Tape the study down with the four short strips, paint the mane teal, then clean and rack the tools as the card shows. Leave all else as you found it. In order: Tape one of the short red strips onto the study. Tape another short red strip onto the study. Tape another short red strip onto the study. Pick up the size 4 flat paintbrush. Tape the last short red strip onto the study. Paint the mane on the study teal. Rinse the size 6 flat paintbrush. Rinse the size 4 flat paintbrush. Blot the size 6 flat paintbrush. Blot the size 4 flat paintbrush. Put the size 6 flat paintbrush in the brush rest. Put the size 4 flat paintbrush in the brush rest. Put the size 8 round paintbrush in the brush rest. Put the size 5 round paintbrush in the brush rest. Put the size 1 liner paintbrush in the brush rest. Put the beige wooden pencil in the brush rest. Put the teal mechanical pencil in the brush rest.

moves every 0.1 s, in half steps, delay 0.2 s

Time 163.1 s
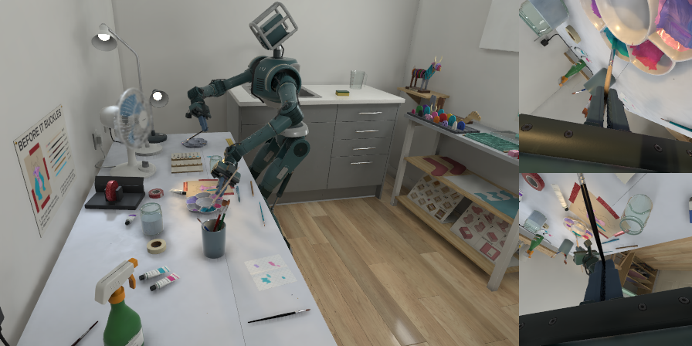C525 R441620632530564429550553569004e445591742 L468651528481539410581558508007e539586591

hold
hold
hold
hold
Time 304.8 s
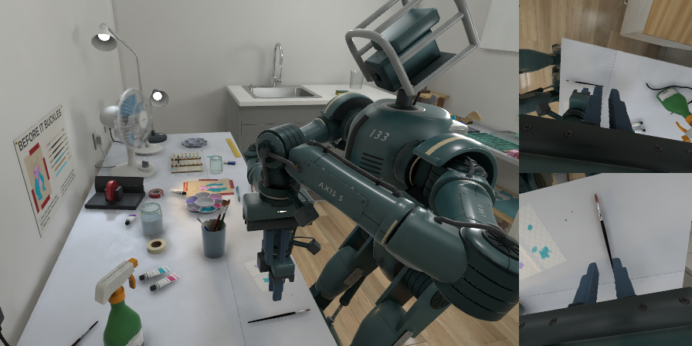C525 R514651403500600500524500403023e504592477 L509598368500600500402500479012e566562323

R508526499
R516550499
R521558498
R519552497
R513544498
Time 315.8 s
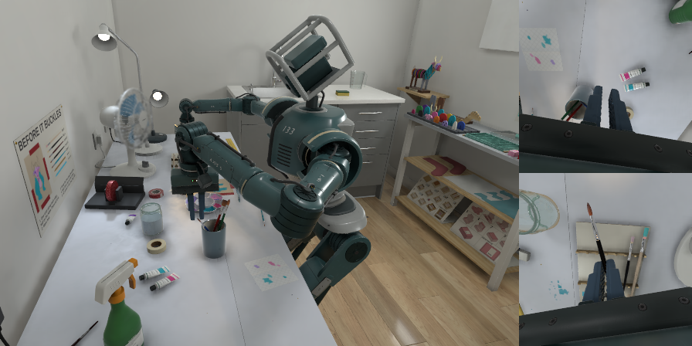C525 R419647635500600501408501460006e492590636 L464616430500600500402500479012e521580385

Re489502492
hold
hold
hold
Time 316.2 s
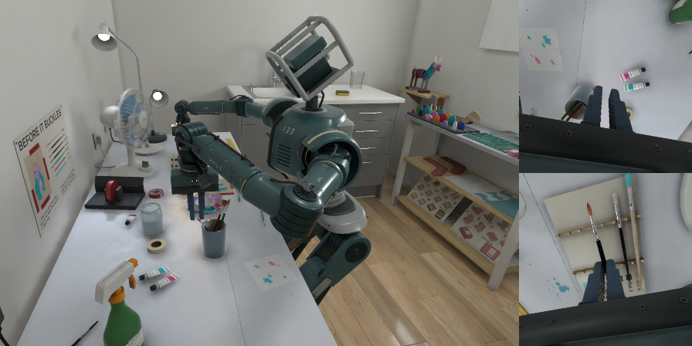C525 R414650644500600501402500479006e488591634 L464615430500600500402500479012e521580385

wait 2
R498500500
hold
R498500500
hold
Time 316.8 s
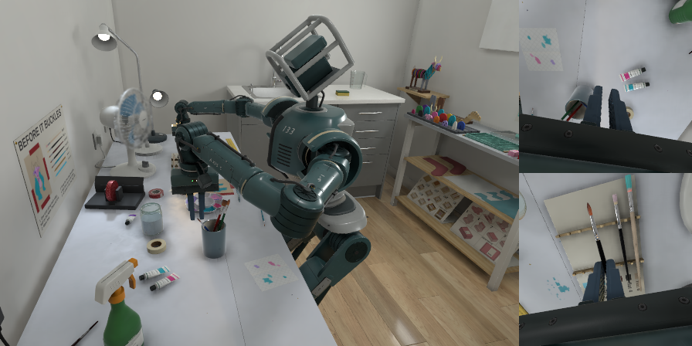C525 R414650644500600501402500479006e488591634 L464616430500600500402500479012e521580385

hold
hold
R504528499
R510554500
R510560502
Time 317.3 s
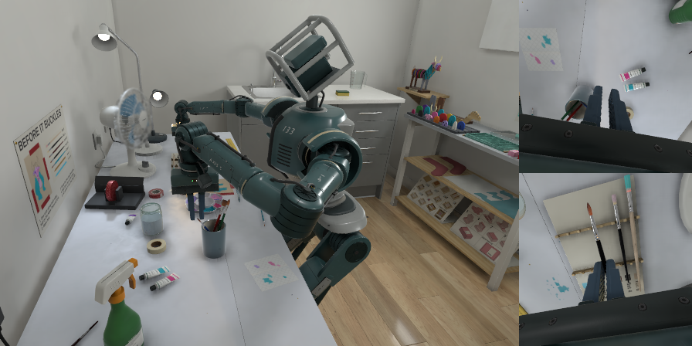C525 R414652644500600501402500479006e488591634 L464616430500600500402500479012e521580385

R506548501
R504538501500500502500
R502528500
R502516500
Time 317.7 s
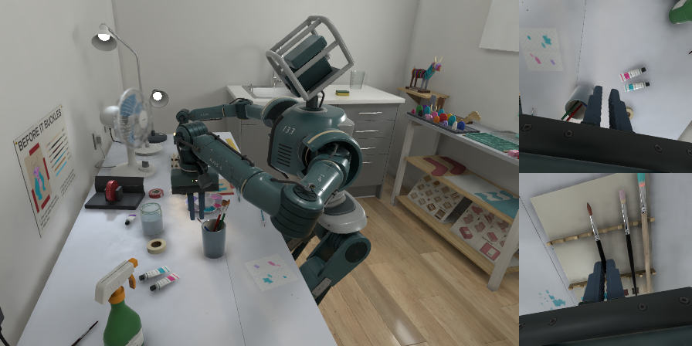C525 R416663644500600501402500479006e489594634 L464616430500600500402500479012e521580385

hold
R500500500
hold
R500500500500500500510
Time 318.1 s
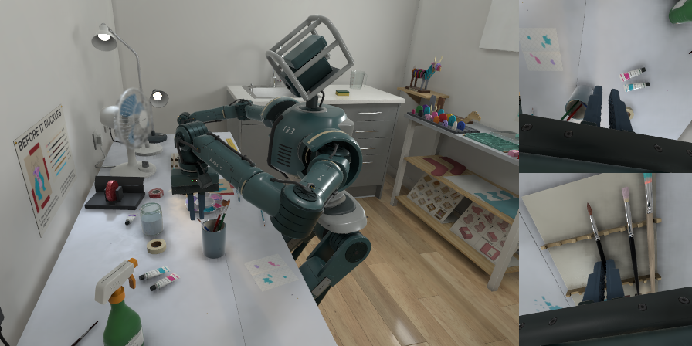C525 R416665644499600501402500479006e489594634 L464616430500600500402500479012e521580385

R500500500500500500507
hold
hold
hold
hold
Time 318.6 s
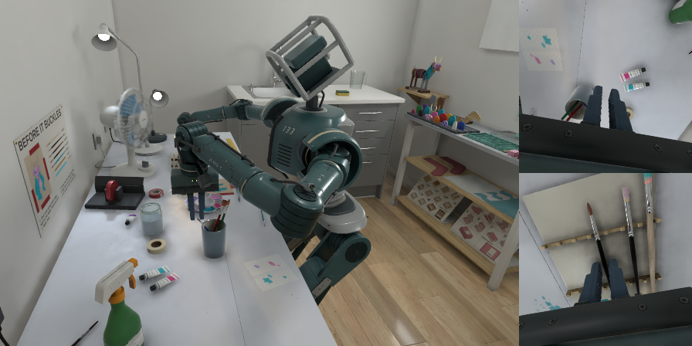C525 R416665644499600501402500479013e489594634 L464616430500600500402500479012e521580385

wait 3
R500482500 L467524492489510502510
R500464500 L433550486480522507500
R498444500 L418562483477526506500
R498436498 L420562483474526507500
R500454500 L420560483473526505500
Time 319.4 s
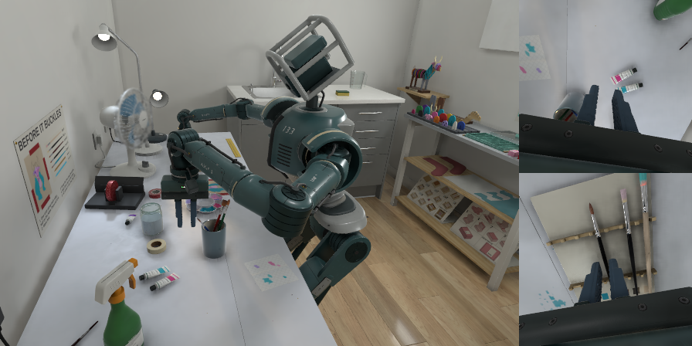C525 R416658644499600501402500479013e490592635 L453624428497599489400496491022e514583389

L418560483473526505500e451508536
R500500500 L418560483473526503500
R500500500 L418560481473526503500
L418560481473526503500
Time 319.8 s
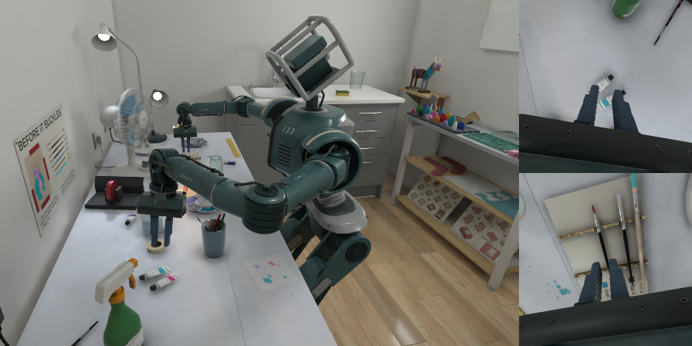C525 R416652644499600501402500479013e490591635 L436636424490595471401494511022e503585396

L418560483473524503500
L418560483471524501500
L424556484471522501500
L453534491482516501500
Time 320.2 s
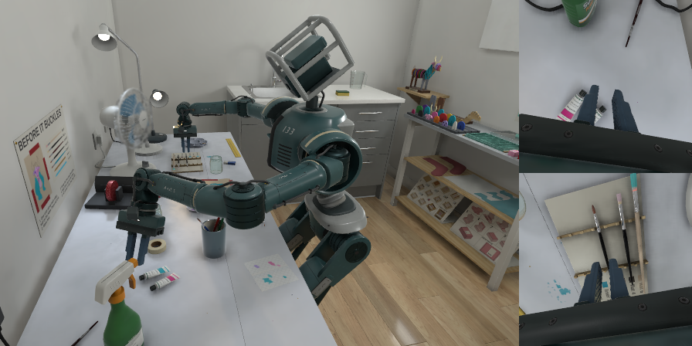C525 R416652644499600501402500479013e490591635 L419649420484588455405497530022e492590407

L482512497
hold
hold
hold
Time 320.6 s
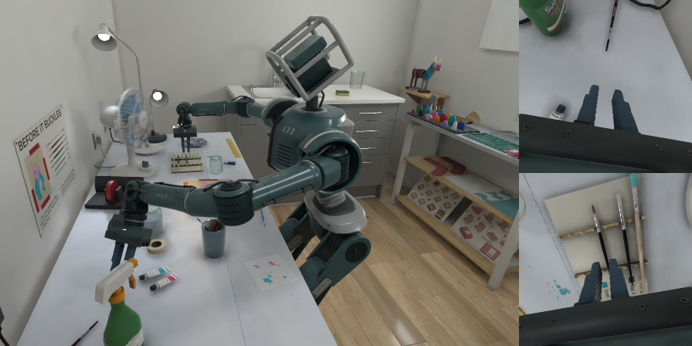C525 R416652644499600501402500479013e490591635 L413653419480584449407500537022e489593412

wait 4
L493510474e500498498
L485522450e503504496
R500500500 L481528438e500510498
L481528439
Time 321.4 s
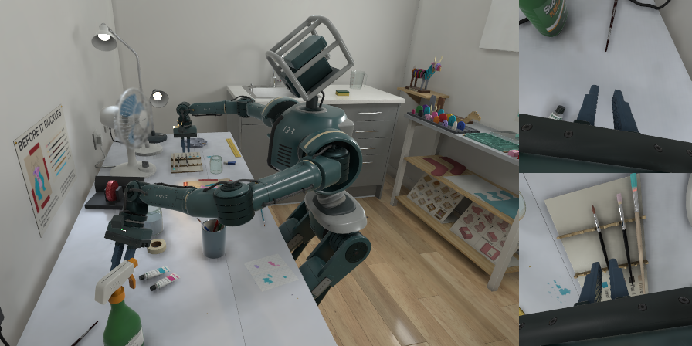C525 R416652644499600501402500479013e490591635 L412655415480584449407500537022e489593411

L481526439
L481526439
L483526440
L483526446
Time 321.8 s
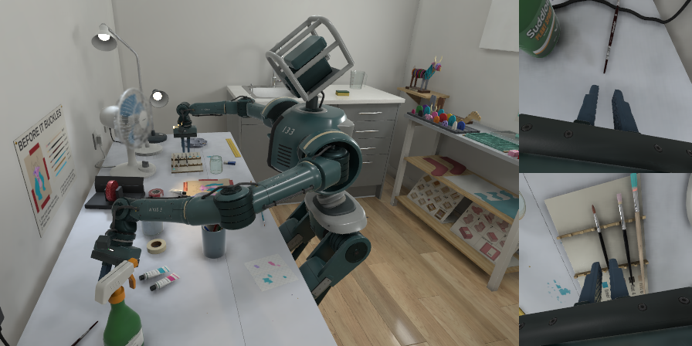C525 R416652644499600501402500479013e490591635 L408661402480584449407500537022e489596412

L487526461
L490526476
L493524484
L494522487
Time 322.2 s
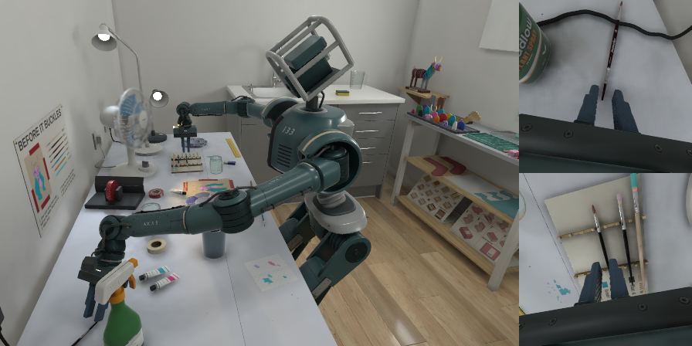C525 R416652644499600501402500479013e490591635 L405666392480584449407501537022e488600415

L498514491500498502500
hold
hold
L499506494500500500478
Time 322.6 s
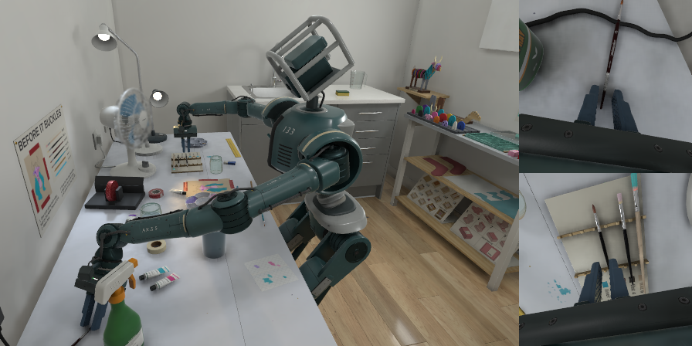C525 R416652645499600501402499479013e490591635 L404669391480584449407500536022e487602417

L499502494
R500500500 L499500496
R500500500
hold
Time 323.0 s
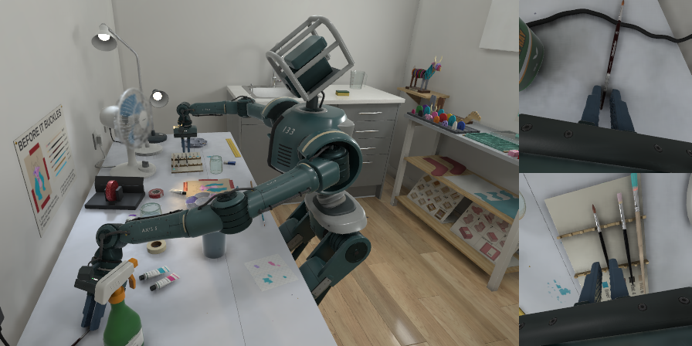C525 R416652644499600501402500479013e490592635 L404669390480584449407500536006e487602416

hold
L499480506
L497462514
L496450522
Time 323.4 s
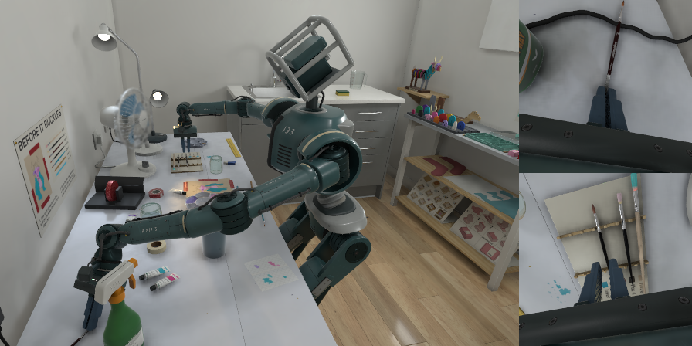C525 R416652644499600501402500479013e490592635 L404669390480584449407500536003e488601416

L497450526e497468495
L499448536
L502446547500500498500
L502446553
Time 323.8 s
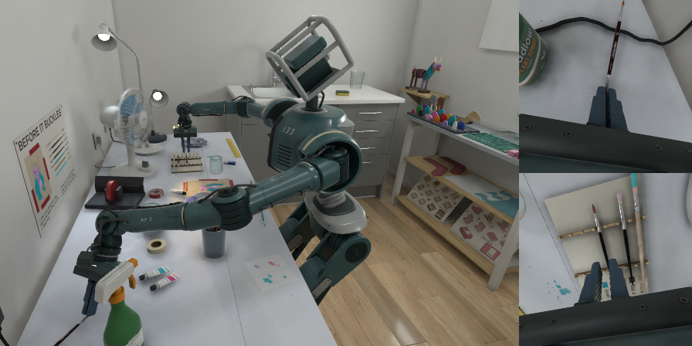C525 R416652644499600501402500479013e490591635 L403658395480584449407500536003e488594414

L500444555
L500446555
L501450551
L500470531
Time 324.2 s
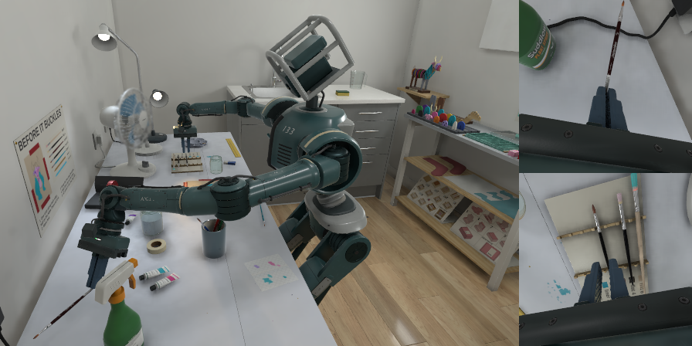C525 R416652644499600501402500479013e490591635 L404647406480584449407500536003e486589415

L500490510
L500500500
hold
L506496501500502500500
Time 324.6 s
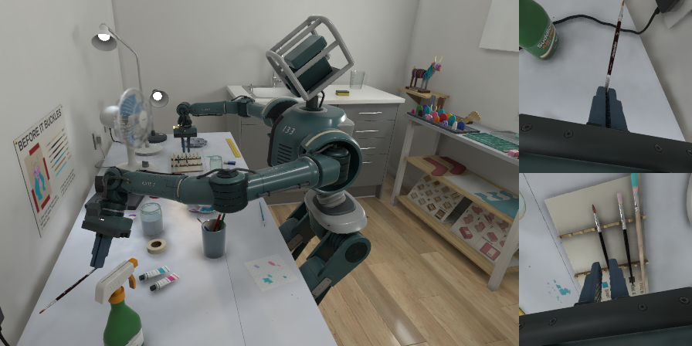C525 R416652644499600501402500479013e490591635 L404641411481584449407500536003e486587416

Re500502500 L537478511505512495500e526478458
L571456521510522490500
L593442523510526488500
L595444526512526488500
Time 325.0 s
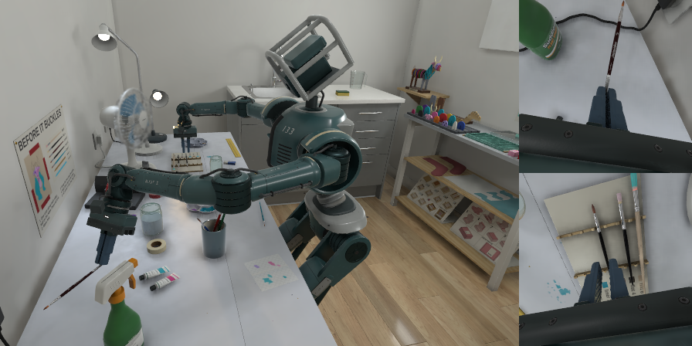C525 R416652644499600501402500479013e490591635 L411637414479586454410502544003e491584408

L593444525512528488500
L595444526512528488500e562470448
L595444526510528488500
L595444528510528490500
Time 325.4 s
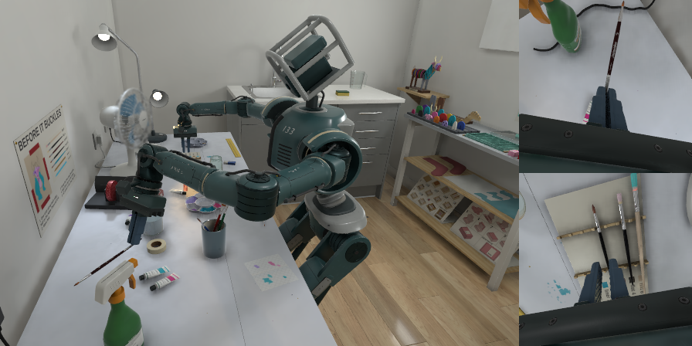C525 R416652644499600501402500479013e490592635 L430625419477591466421503561003e505578395

L595444528512528490500
L595444526512530490500
L593444525512530492500
L587448524511528494500
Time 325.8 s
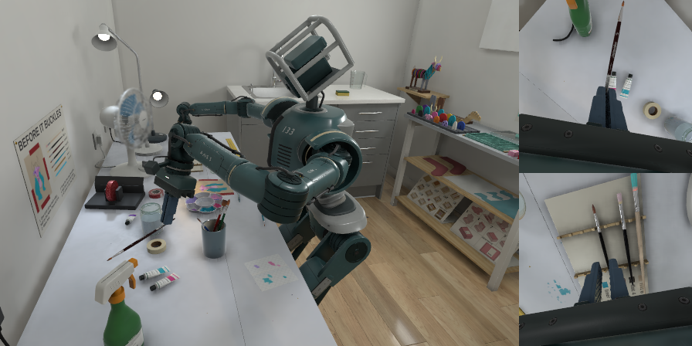C525 R416652644499600501402500479013e490592635 L450613425477595478435502576003e517575387

L556466516507518495500
L521488506
hold
L500500500
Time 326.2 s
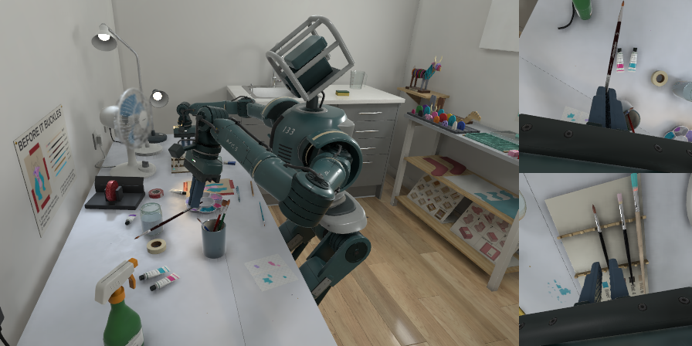C525 R416652644499600501402500479013e490592635 L462605429477596486446500584003e524574384

hold
B500499500
B500497500
B499495500
B499494500
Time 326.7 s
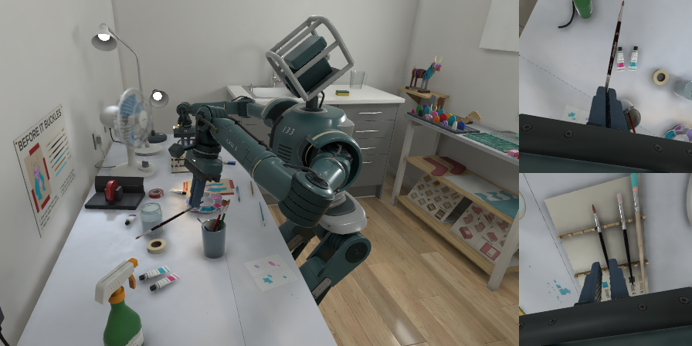C525 R416652645499600501402500479013e490592636 L462605429478597486446500584003e524574385

B499492500
B499490500
B498488500
B498486500
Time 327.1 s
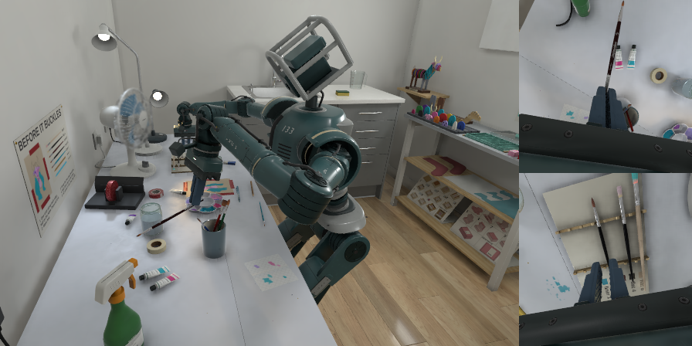C525 R416652647499600501402500479013e490592639 L462605432478596486446500584003e524574388

B497484500
B497483500
B497481500
B497480500
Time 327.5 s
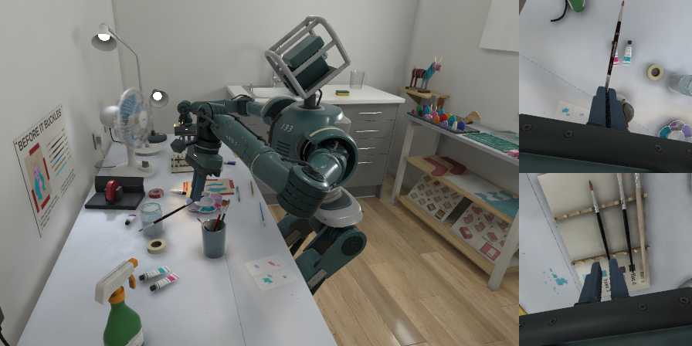C525 R415652654499600501402500479013e490592646 L461605438478597486446500584003e524574395

B497478500
B496476500
B496474500
B496473500
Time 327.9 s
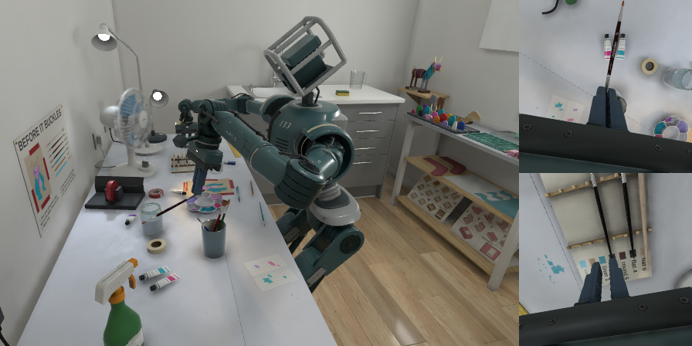C525 R414652663499600501402500479013e489592655 L461605447478596486446500584003e523574404

B496472499
B495471499
B495469500
B495468500
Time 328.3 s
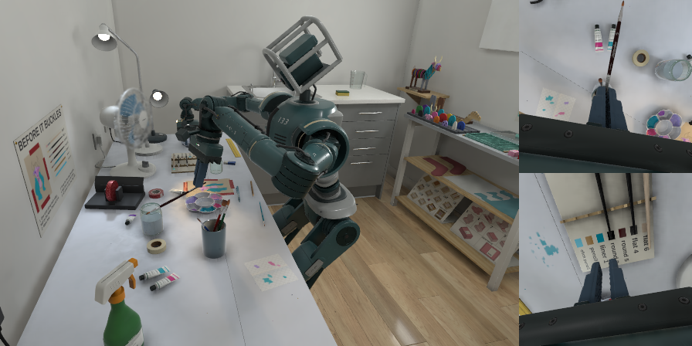C525 R414652675499600501402500479013e488592667 L460605459478597486446500584003e522574416

B495466500
B495465500
B495464500
B494464500
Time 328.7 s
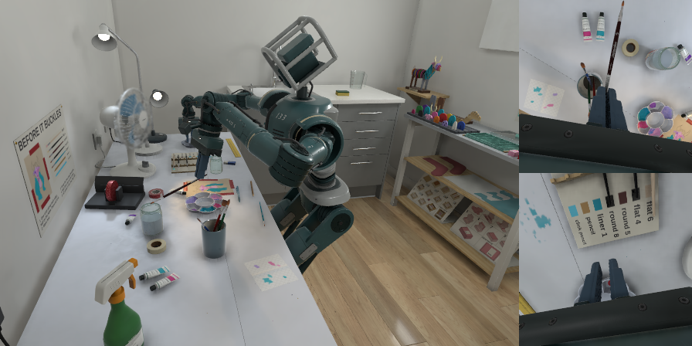C525 R413652689499600501402500479013e487592681 L459605473478596486446500584003e521574430

B494463500
B494462500
B494461500
B494460500
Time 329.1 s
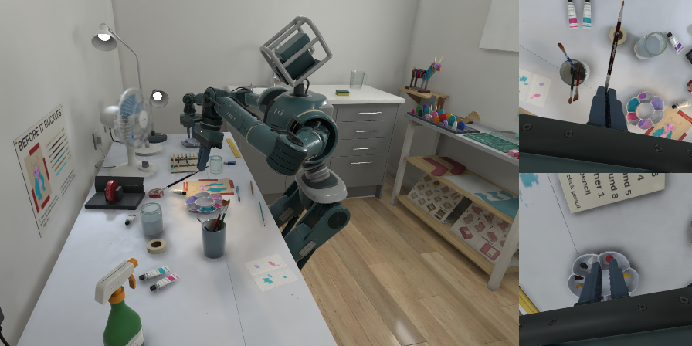C525 R412652704499600501402500479013e486592697 L458605489478596486446500584003e520574446

B494460500
B494459499
B494459499
B494458500
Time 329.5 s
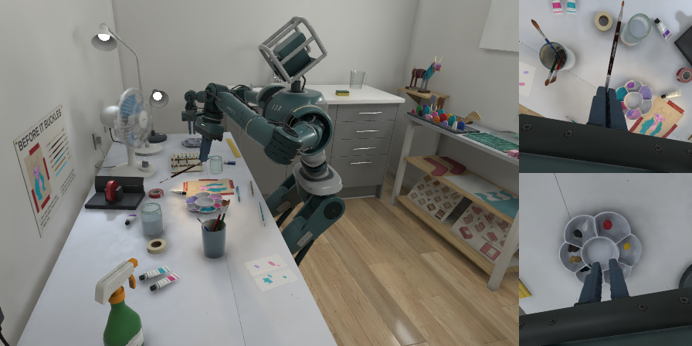C525 R411652721499600501402500479013e485592714 L456605506478596486446500584003e518574463

B493458500
B493458500
B493458500
B494458500
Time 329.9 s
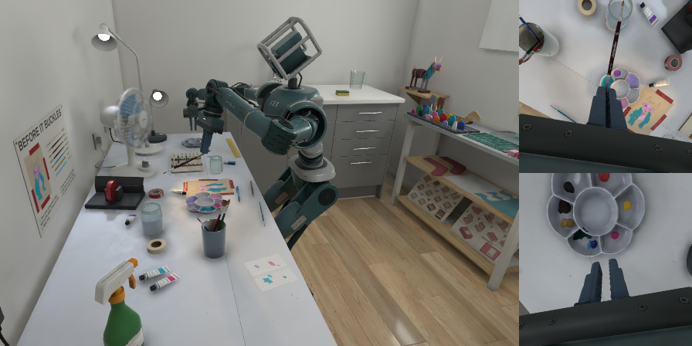C525 R410652740499600501402500479013e484592732 L455605524478596486446500584003e517574481

B494458500
B494458500
B494458500
B494459499
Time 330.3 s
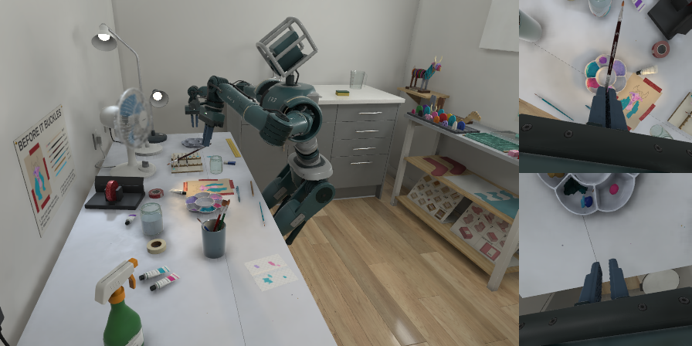C525 R408652758499600501402500479013e483592750 L454605542478596486446500584003e516574499

B493460499
B493460500
B494460500
B494461500
